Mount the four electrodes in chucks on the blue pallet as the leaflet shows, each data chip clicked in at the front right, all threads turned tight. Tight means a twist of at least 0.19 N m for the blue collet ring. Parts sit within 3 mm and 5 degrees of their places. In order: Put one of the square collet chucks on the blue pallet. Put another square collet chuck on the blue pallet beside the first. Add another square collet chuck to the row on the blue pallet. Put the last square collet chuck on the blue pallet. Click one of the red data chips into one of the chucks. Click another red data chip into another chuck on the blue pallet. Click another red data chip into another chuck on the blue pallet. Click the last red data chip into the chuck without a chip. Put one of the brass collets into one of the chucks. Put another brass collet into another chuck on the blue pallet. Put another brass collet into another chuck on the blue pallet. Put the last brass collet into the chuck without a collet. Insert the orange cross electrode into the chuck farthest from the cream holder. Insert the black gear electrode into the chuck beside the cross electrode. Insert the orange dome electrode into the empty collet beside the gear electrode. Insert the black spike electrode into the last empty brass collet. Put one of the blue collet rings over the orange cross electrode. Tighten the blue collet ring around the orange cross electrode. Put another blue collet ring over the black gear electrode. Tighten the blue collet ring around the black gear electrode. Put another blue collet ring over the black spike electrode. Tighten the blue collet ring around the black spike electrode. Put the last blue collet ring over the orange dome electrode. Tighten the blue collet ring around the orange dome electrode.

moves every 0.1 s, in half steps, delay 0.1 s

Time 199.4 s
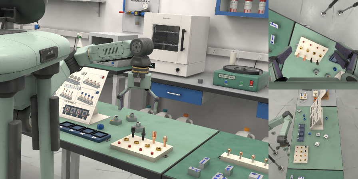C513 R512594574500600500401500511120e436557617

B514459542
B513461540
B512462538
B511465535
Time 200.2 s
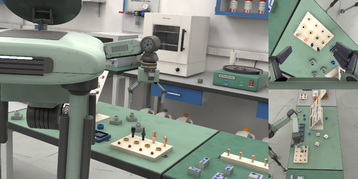C513 R521594604500600500401500489120e437557629

B506481519
B505485515
B503489511
B502493507
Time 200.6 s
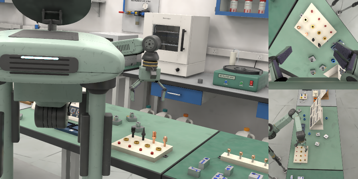C513 R522594612500600500401500484120e437557632

hold
hold
hold
hold
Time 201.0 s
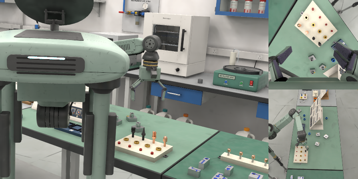C513 R522594613500600500401500483120e437557633

hold
R479504509500494500460
R455508518500488500460
R430514529500482500460
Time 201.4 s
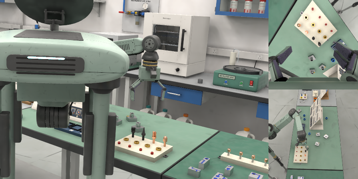C513 R519594614500600500402500480119e432557633

R415516535500478500460
R404518538500474500460
R400520541500474502460
R398520543500472502460
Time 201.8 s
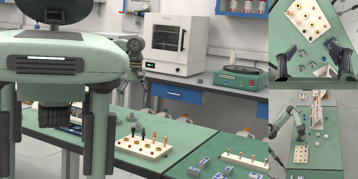C513 R503597621501600500406501466093e417560632

R398520541500472502460
R400520541500474502500
R400520541500474502500e403508451
R400518541500474500500e407492438
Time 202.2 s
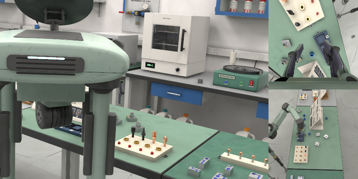C513 R481602630500600500415501448057e394566627

R398518539500472500500e411502436
R400518541500474502500
R400522543500474502500
R400520541500472502500e436496431
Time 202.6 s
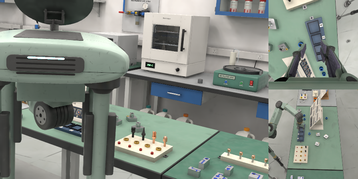C513 R457606640500600500428500431044e372569611

R400520539500472502500e445486428
R398518541500472500500e453502440
R398520543500474500500
R400520543500474500500
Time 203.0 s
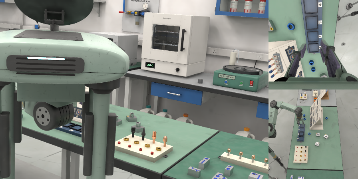C513 R438610647500600500442500419044e363568600

R400518541502474502500
R400520541502472502500
R398520543500472502500
R400520541500474502500
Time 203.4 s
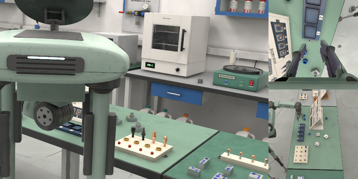C513 R417614656501600500459500409044e357572592

R400520541502474502500
R402520542502474500500
R400518543502472500500
R400520541500472502500
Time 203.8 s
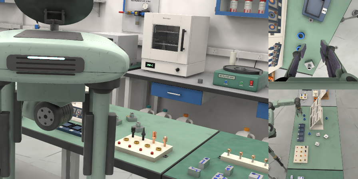C513 R395619665501600500478500403044e353576587

R402520542500474502500
R406518540502476502500
R410518539502476502500
R423518534502478502500
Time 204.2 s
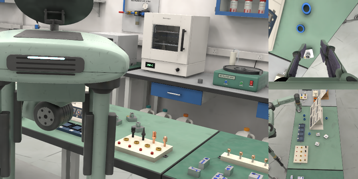C513 R374623674501600499497499400044e353578588

R442518529502484502500
R461520519502488502500
R480520512
R493512505
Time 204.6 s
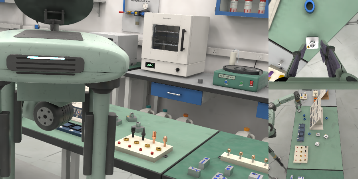C513 R360627679500600499510499401044e354580591

hold
hold
R500500500
hold
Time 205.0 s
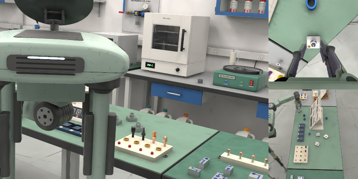C513 R359629680500600500511500401044e354581591

R500506500
R500514500500498500500
R500522500
R500526500
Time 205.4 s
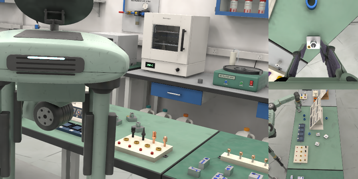C513 R359631680500600500511500401044e354581591

R502524500
R502520500
R500512500
hold
